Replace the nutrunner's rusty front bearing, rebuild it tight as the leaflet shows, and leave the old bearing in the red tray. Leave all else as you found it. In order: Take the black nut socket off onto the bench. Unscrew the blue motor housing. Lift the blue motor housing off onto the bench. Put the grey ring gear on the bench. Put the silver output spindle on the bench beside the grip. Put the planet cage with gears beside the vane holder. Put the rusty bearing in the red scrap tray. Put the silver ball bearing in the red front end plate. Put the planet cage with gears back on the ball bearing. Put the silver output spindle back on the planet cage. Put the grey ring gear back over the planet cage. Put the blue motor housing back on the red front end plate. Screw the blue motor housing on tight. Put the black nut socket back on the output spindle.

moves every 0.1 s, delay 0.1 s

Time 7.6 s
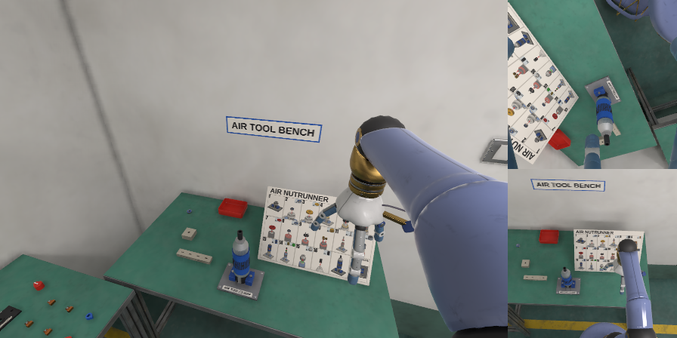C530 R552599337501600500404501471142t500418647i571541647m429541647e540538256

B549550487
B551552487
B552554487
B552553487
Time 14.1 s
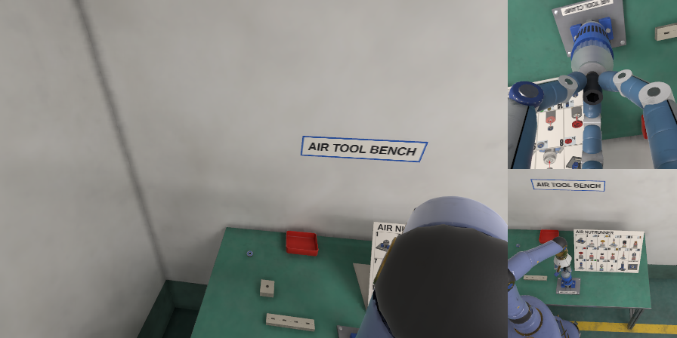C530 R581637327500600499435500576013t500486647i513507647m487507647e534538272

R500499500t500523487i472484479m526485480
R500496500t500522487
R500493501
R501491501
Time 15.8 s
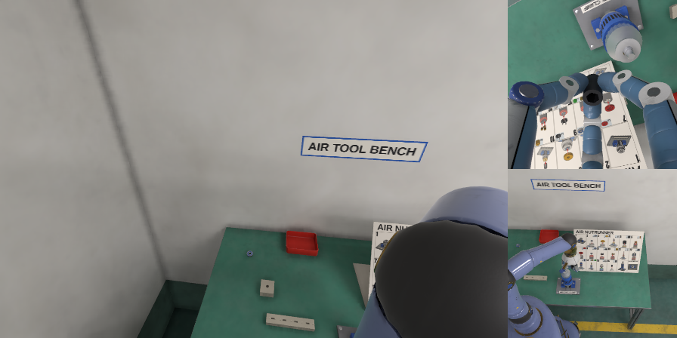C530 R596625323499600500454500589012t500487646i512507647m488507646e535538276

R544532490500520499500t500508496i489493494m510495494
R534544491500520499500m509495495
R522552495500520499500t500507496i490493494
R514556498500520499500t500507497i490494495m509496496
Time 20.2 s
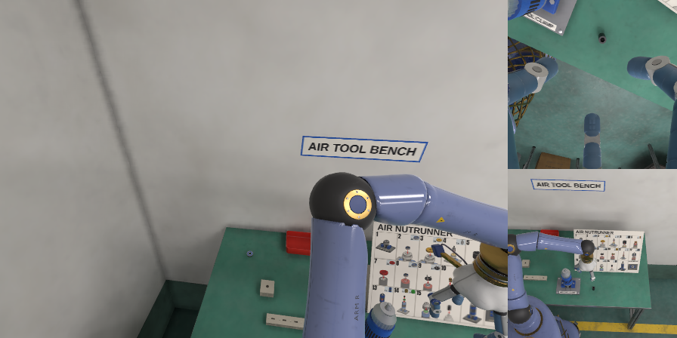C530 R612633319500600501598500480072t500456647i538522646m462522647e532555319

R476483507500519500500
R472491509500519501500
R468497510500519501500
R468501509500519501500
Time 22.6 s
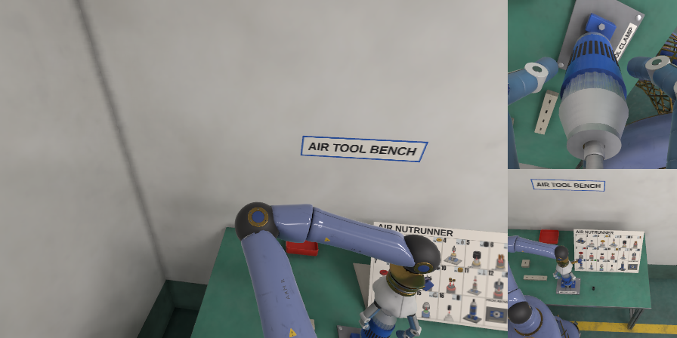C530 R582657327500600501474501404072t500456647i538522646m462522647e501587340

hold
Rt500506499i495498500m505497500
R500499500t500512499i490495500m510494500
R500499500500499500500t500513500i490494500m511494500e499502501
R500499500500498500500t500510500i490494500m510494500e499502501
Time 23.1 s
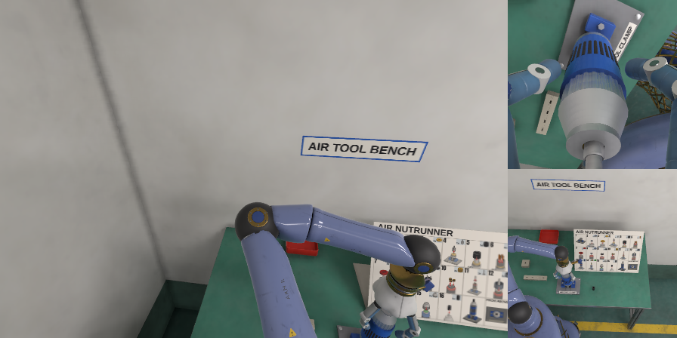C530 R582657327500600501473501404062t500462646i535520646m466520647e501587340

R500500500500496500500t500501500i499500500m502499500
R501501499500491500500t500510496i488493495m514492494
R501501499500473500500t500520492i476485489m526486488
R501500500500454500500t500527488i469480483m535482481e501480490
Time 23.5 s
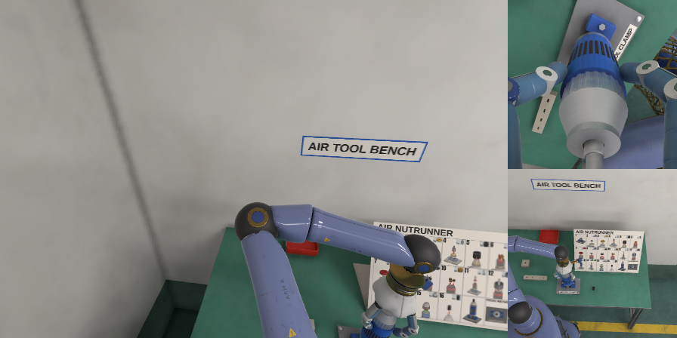C530 R582657327500600501480501402054t500466647i530519647m469516647e501586339

R500499500500444500500i473479485m536485482
R499499500500442500500m537486482e502476486
R500499500500442500500i474479485
R501499500500442500500m535484482
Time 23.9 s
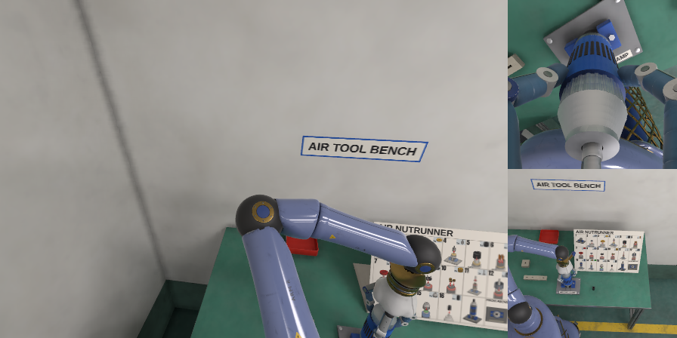C530 R582657328499600501549501413051t500467646i528518646m469516646e503577335

R501499499501442500500e506473481
R501499499501442500500
R501499499500443499500
R501499500500442499500e511473476
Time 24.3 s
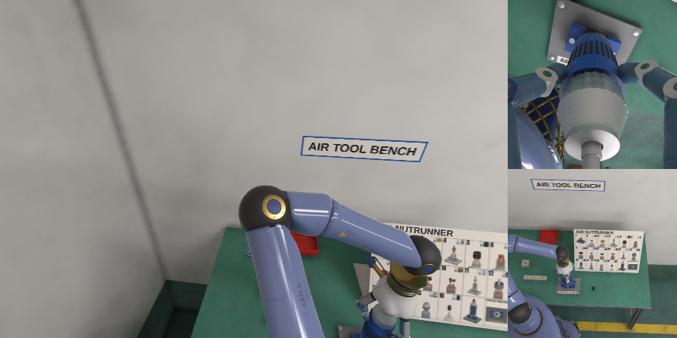C530 R581657327499600501598501478051t500467646i529516646m471517646e506566327

R501499500500442500500i470482485m532483483
R500499500500442500500e515476475
R500499500500442500500
R500499500500442500500
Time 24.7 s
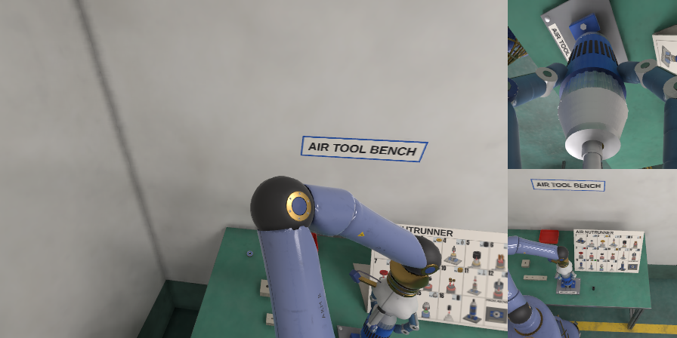C530 R581657327499600500582501558051t500467646i530516646m471517646e511555316

R500499500500442500500m531481483e519481473
R501499500500443500500
R500499500500442500500
R501499500500443500500e518488478
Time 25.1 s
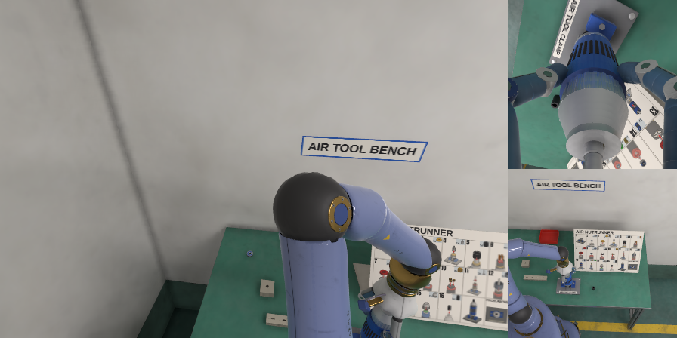C530 R581657327500600499512501599051t500467646i530517646m471517646e519547305

R500499500500443500500
R500499501500442499500
R501499500500443500500
R500499500500443500500e510496489
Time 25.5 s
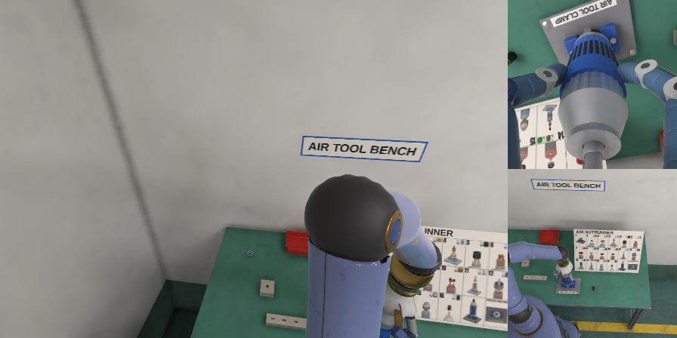C530 R581657327500600499435501576051t500467646i530517646m471517646e527542296

R501499500500443500500
R501499500500446500500m530480483
R501499500500466500500
hold
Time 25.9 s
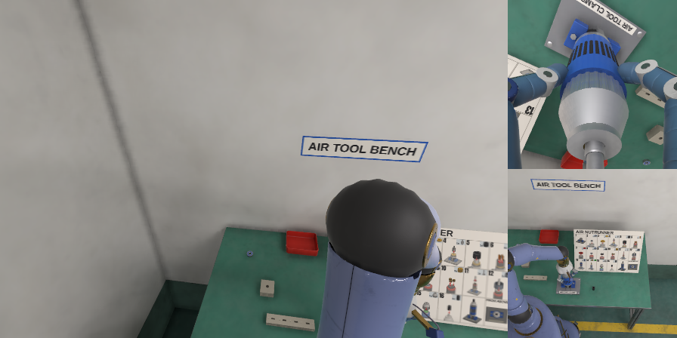C530 R582657327500600499400500505051t500467646i530517646m471517646e531541292

R501499500501498499500
hold
R501499500500501500500
hold
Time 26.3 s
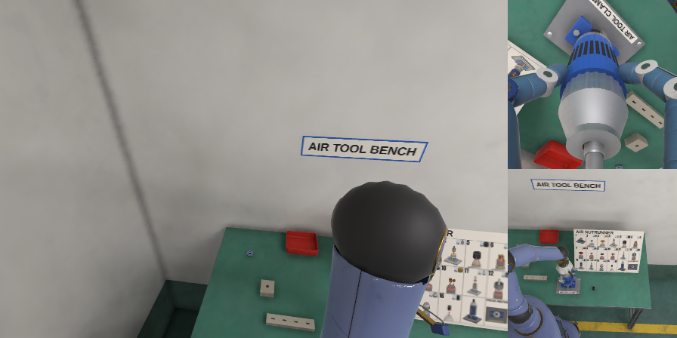C530 R582657327501600500400501492051t500467646i529517646m471517646e532541291

hold
Rt500520493i476485490m524484489
R500499500500502500500t500507498i492495498m509494498
R500499500500504500500t500499500i501500500m500500501
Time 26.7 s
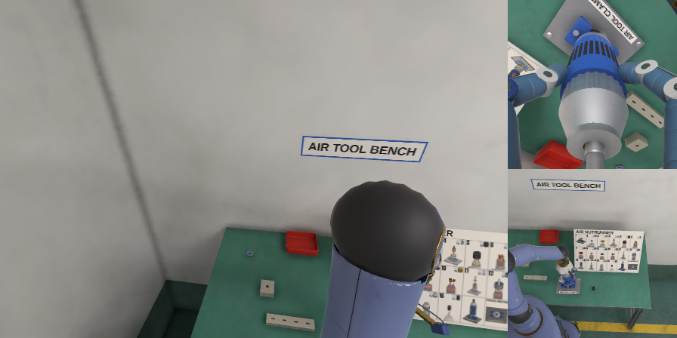C530 R582657327501600500400501493052t500467646i530517646m471517646e532541291

R500499500500510500500t500499500i501501500m499500500
R500500500500528500500t500499500i501501500m499500500
R500500500500546500500t500498500i501501500m498500499e492502508
R500500500500556500500t500494500i504503500m495503499
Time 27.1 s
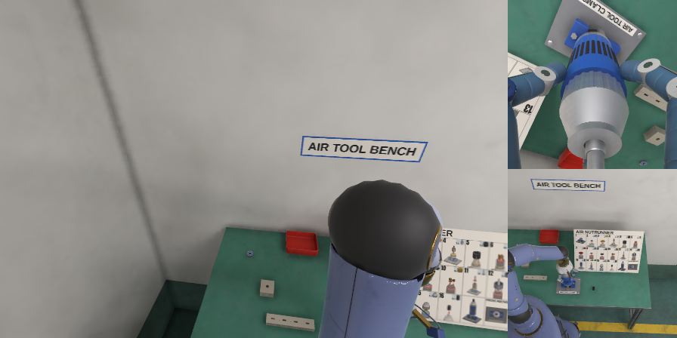C530 R582657327500600500402500520056t500465646i533518647m469518647e531541292

R500500500500558500500t500493500i504503500
R500500500500558500500t500495500m496502500e485506515
R500500500500557500500t500498500
R499500501500558500500
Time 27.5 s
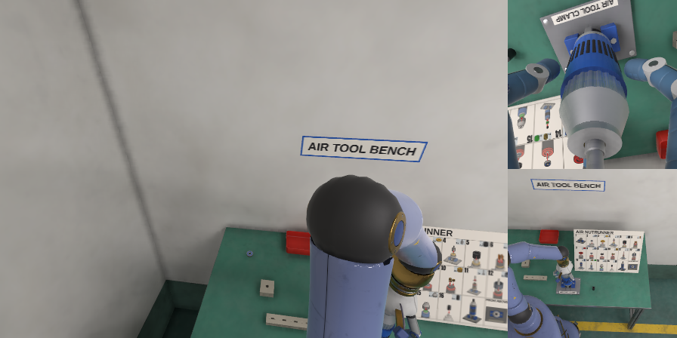C530 R581657327500600499449500586067t500458646i536521646m464521646e526543297

R500500500500558500500e481512524
R500500500500557500500
R500500500500557500500
R500500499500558500500e480519528
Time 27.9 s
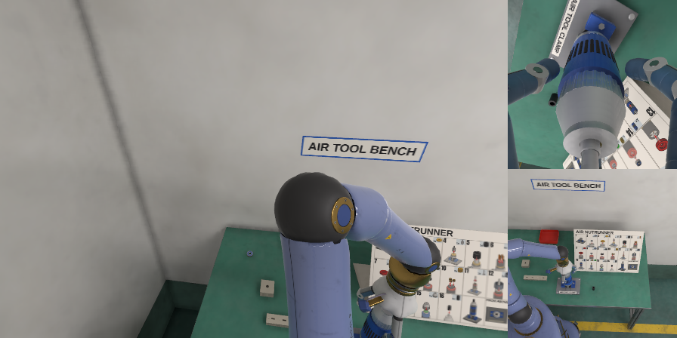C530 R581657328500600500529500596068t500458646i536521646m464521646e518547306

R500500499500557500500
R500500500500557500500
R500499500500558500500e484526527
R500499500500557500500
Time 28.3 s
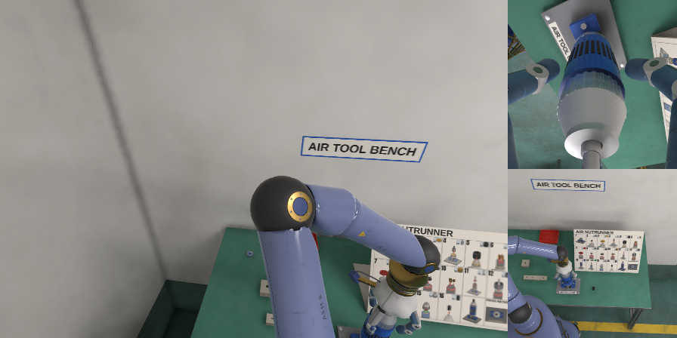C530 R581657327500600500591501542068t500458646i536521646m464521646e510555317

R499500500500557500500e487528525
R501501499501557500500
R501501500501557500500e493528522
R500500500500558500500
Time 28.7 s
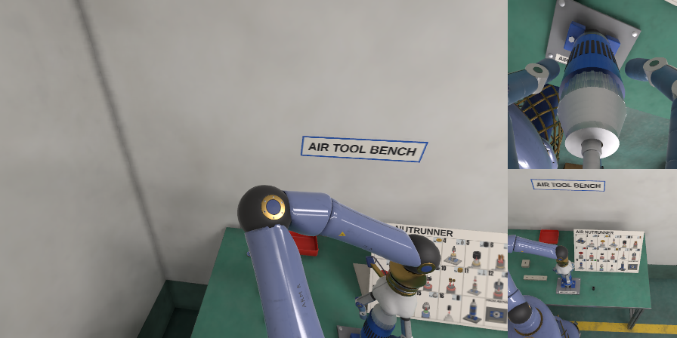C530 R581657328500600501592500462068t500458646i536521646m464521646e504567327

R499500500500557500500
R500501500500558500500e496527517
R500501500500557501500
R501500500500558500500e499528515
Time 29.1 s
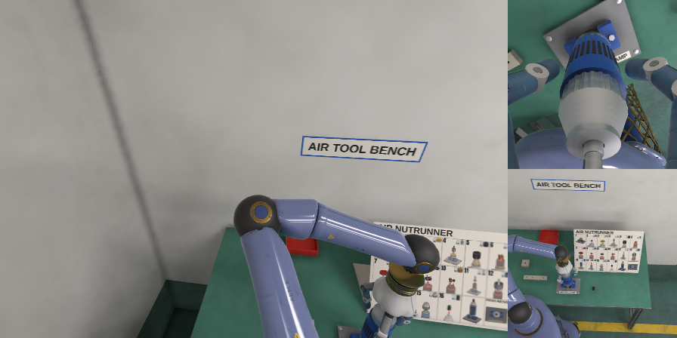C530 R582657328500600501534500406068t500458646i536521646m464521646e502578335

R500500500500554500500
R500500500500534500500
hold
hold
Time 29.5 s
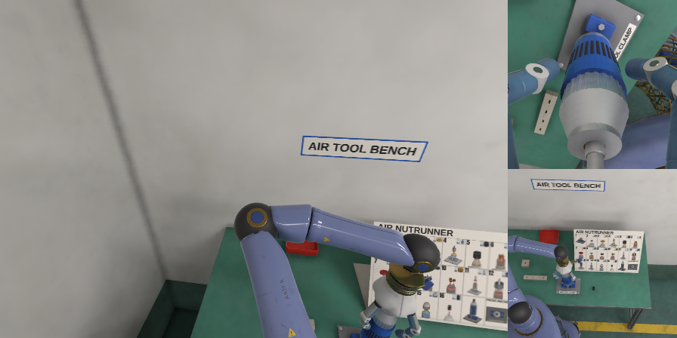C530 R582657327501600500473500404068t500458646i536521646m464521646e501587340

R500500500500500500500
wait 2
R500499499500499500500t500502500i498499500m502499500
R500499499500498500500t500508500i493496500m507496500
R500500499500496500500t500512500i490494500m510494500
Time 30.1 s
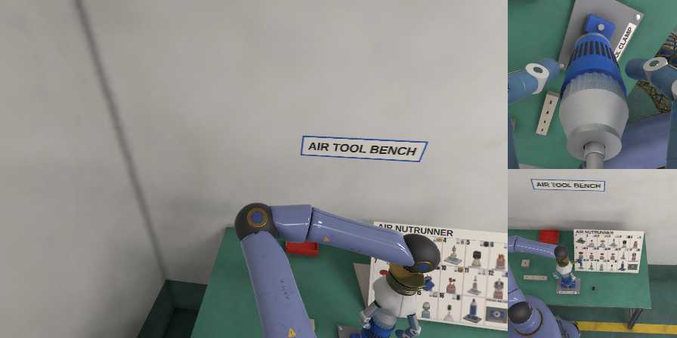C530 R582657327501600500473500404067t500458646i536521646m464521646e501587340

R500501500500491500500t500511500i490494500m510494500
R500500500500473500500t500505499i492495498m508496498e501491496
R500500499500454500500t500515494i481488491m520489491
R500500500500444500500t500524489i470482483m531483483e502476487
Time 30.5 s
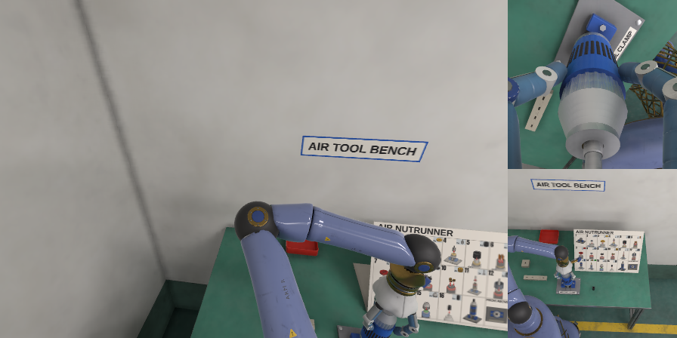C530 R582657327500600501491501400054t500465647i530518647m469517647e501585339

R500500500500443500500t500525489m531483483
R500499500500443500500e504474484
R500499500500442500500i472482485m531484484
R500499500500443500500e507474482
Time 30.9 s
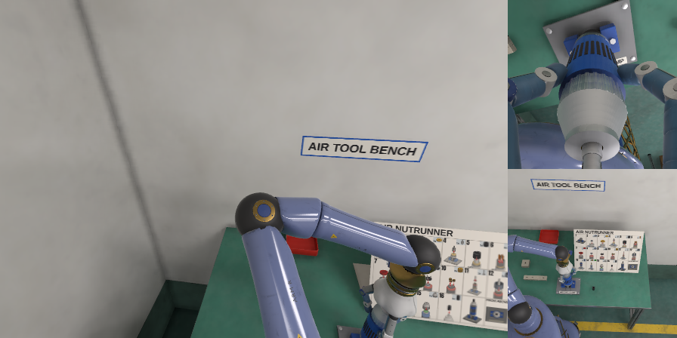C530 R582657327500600501567501425051t500466646i528518646m470516646e503574333

R501499500500443500500
R501499500500442500500e510474478
R500498500500442500500
R500498500500443500500e512475475
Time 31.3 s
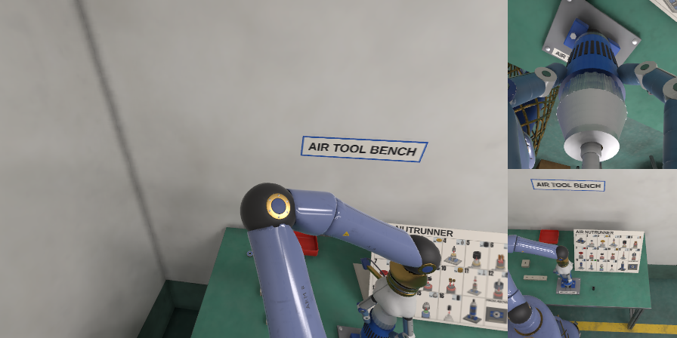C530 R581657327499600500600501499051t500466646i529517646m471516646e506563324

R500498500500443500500
R500498500500443500500e516477474
R500498500500443500500
R500498500500443500500
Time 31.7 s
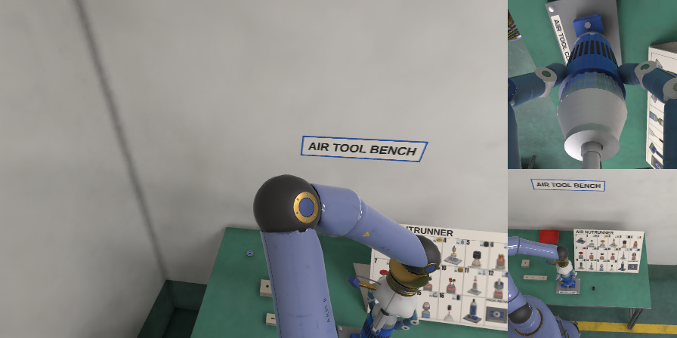C530 R581657327499600500568501573051t500466646i529517646m471516646e512553313

R500498500500442500500i472481485m530484485e520482474
R500499500500443500500
R500499500500443500500
R500498500500442500500e517491478
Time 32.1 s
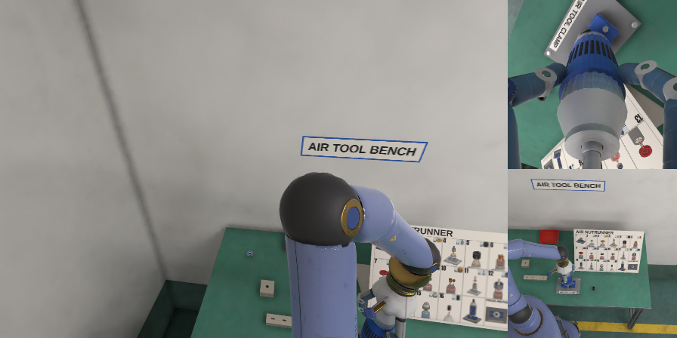C530 R581657327500600499492501600051t500466646i529517646m471516646e521545303

R500498501500443500500
R500498501500443500500
R500499500500442500500
R500499500500442500500e509496490
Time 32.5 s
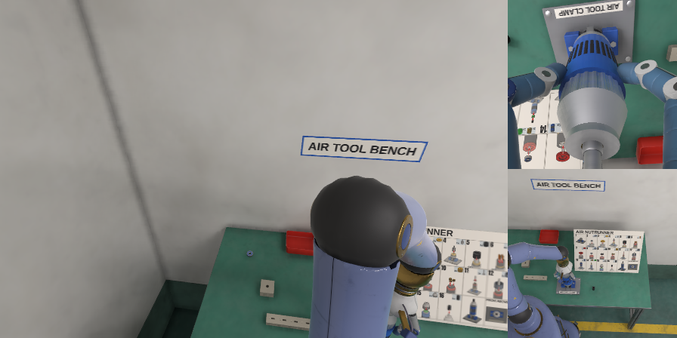C530 R581657327500600500421500561051t500466646i529517646m471516646e528542295

R500499500500446500500
R501499500500466500500
hold
hold
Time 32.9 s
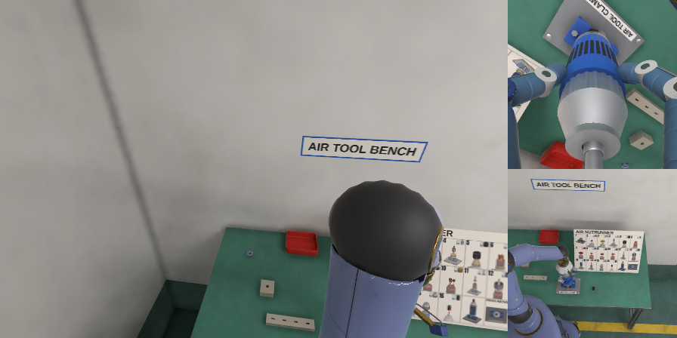C530 R581657327500600500400500495051t500466646i529517646m471517646e531541292

hold
Rt500512496i485489494m516491494
R500499500500501499500t500499500i499500500m500499500
R500500500500504499500i501500500m499500500
R500500500500510500500t500499500i501501500m499500500
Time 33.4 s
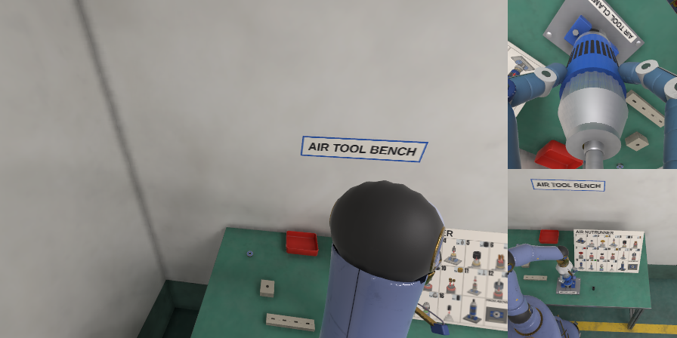C530 R582657327501600500400501494053t500465646i530518646m471517646e531541291

R500500500500527500500t500499500i501501500m499500500
R500500499500545500500t500498500i501501500m498501500
R500499499500555500500t500494500i504503500m494503500e489503510
R500500500500558500500t500495500i504503500m494503500
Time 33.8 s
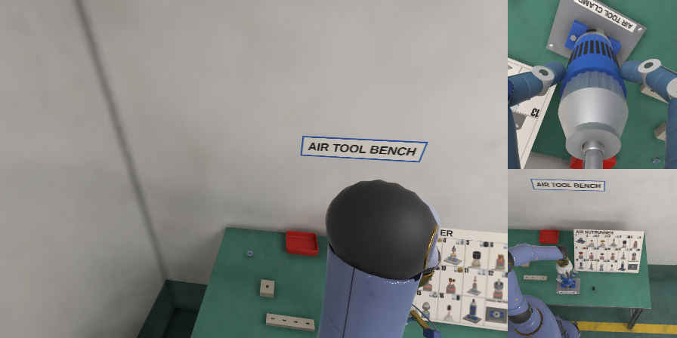C530 R581657327501600500405501530057t500463646i532519646m469519646e530541292

R500500501500558500500t500497501i503502500m496502500
R500500500500557500500t500499501e484508519
R501500500500558500500
R500500500500558500500e480512524
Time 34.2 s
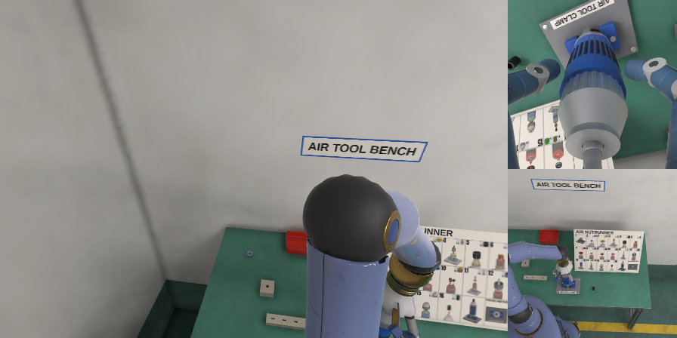C530 R581657327500600499458501591067t500459646i536521646m464521646e524543299

R500499500500557500500
R500499500500557500500e480516526
R500499500500558500500
R500500500500557500500e481522527
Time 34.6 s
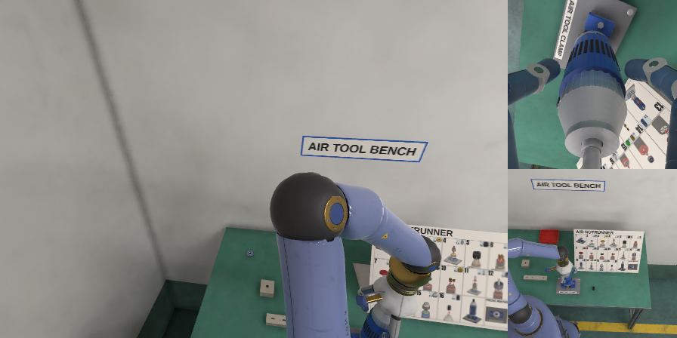C530 R581656327500600499539501592067t500458647i536521646m464521646e516549309

R500500500501557500500
R499500500501557500500e483525527
R499500500500557500500
R500500500500557500500
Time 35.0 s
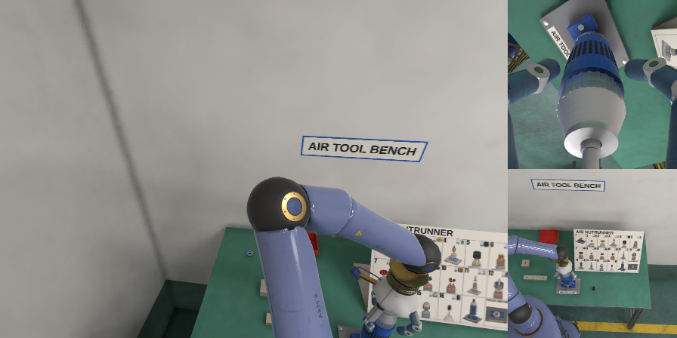C530 R581656328500600500595500533067t500458647i536521646m464521646e508558320

R501500500500557500500e491528523
R501500499500557500500
R500501500500557500500e494528520
R500501499501557500500
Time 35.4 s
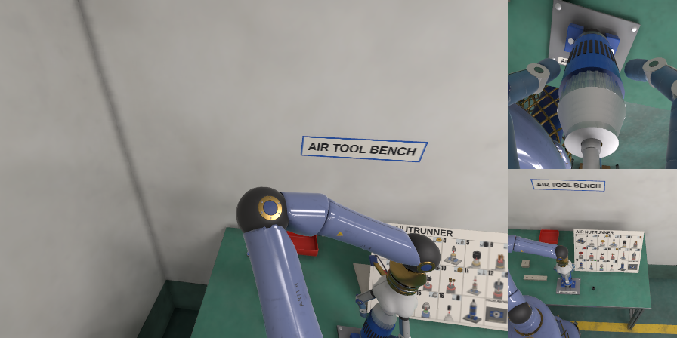C530 R582656328500600500588500452067t500458647i536521646m464521646e503570329

R500500499501558500500e497527517
R500500500500558501500
R500500501500558501500e499528516
R500500500500554500500
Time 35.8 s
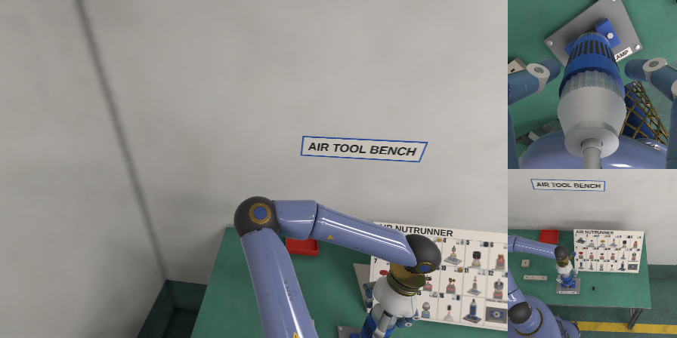C530 R582656327500600501525501403067t500458647i536521646m464521646e502581337

R500499500500534500500
R500500500500514500500
R501500500
hold
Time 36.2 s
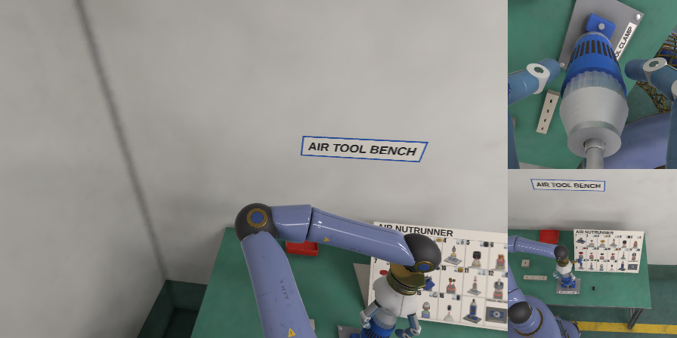C530 R582656328500600501473501404067t500458647i536521646m464521646e501588340

R500499500500499500500t500503500i498498500m502499500
R500500499t500509500i493496500m507496500
R500500499500498500500t500512500i490494500m510494500
R500500500500496500500t500507500i490494500m510494500
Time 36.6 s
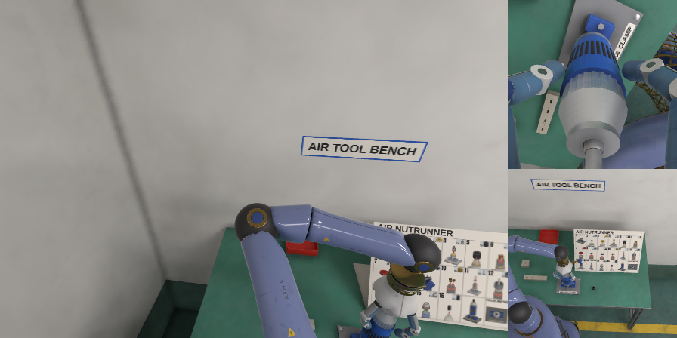C530 R582656327501600501473501404058t500464647i532519646m467519646e501587340

R500500501500491500500t500501499i499499500m500499500
R500501500500473500500t500511496i488492495m512493496e501490495
R500501500500454500500t500521492i476485489m525487489
R500500500500444500500t500527489i469481483m533483483e502477488
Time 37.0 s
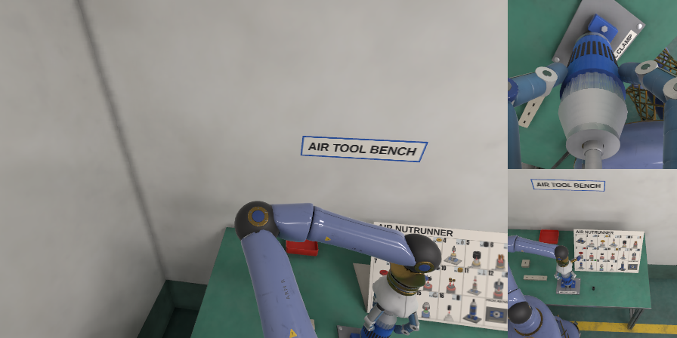C530 R582656327500600501500501400053t500466646i529518646m469517646e501585339

R501499499500443500500
R501499499500442500500m532484484
R501499499500442500500e505473482
R500499499500442500500m532485484
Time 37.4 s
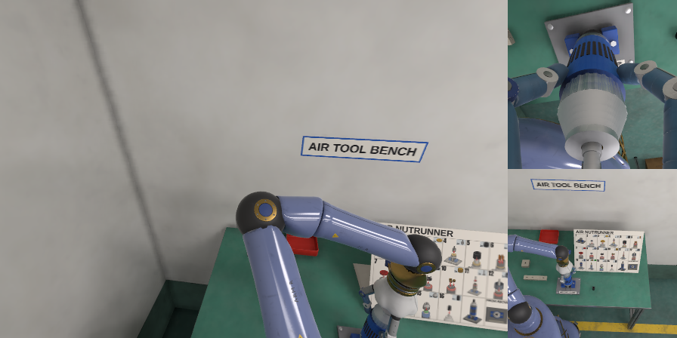C530 R582657328499600501574501433051t500467646i529517646m469516646e503575333

R501499500500442499500e507475480
R501499500500442500500
R501499500500443500500
R501499500500443500500e513475476
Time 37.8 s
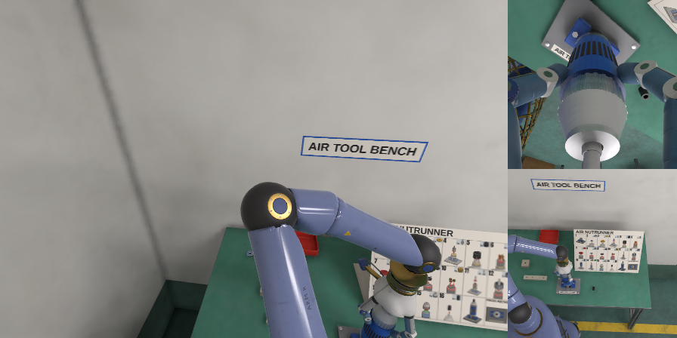C530 R581656328499600500600501510051t500467646i529516646m470516646e506563324

R501499500500443499500
R502499500500442499500e516477474
R502499500500443500500
R501498500500442500500e520480473
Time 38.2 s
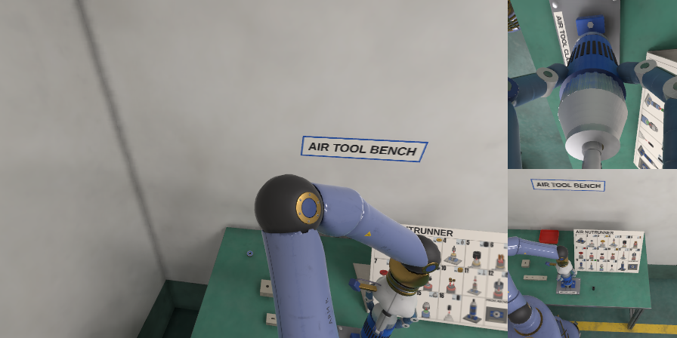C530 R581656327499600499560501580051t500467646i530516646m470516646e512553314

R501498500500442500500
R501498500500443500500
R500498500500443500500e519488475
R500499500500443500500
